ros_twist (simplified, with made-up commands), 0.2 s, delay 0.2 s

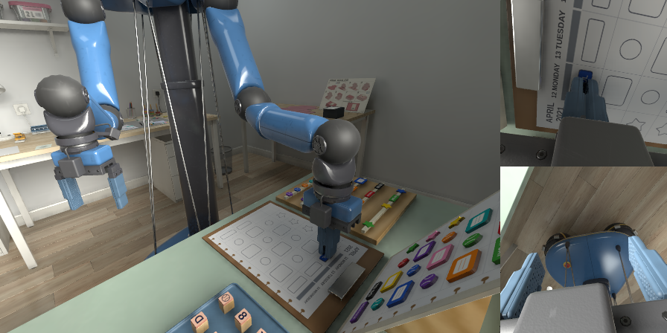R 500 -27 117, 0 0 -100, 0 -100 0, 94. L 548 460 23, 0 0 -100, -71 -71 -1, 4. Base. Camera 936 339 362, -93 -6 -37, -5 100 -5

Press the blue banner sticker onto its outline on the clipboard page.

right_twist: {linear: {x: 0.000, y: 0.000, z: 0.000}, angular: {x: 0.00, y: 0.00, z: 0.00}}
right_gripper: {position: 0.094}
left_twist: {linear: {x: 0.000, y: 0.000, z: -0.010}, angular: {x: 0.00, y: 0.00, z: 0.00}}
left_gripper: {position: 0.007}
cmd_vel: {linear: {x: 0.000, y: 0.000}, angular: {z: 0.00}}
